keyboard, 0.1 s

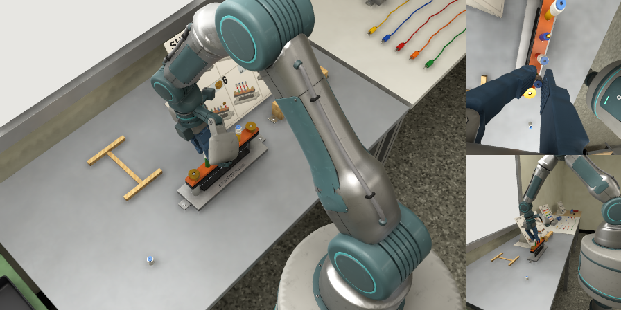R -56 1046 725, 25 97 -5, 69 -22 -69, 13. Camera 1187, 0 82 57, 100 0 0

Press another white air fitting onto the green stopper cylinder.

> s1 i2 j2 x13
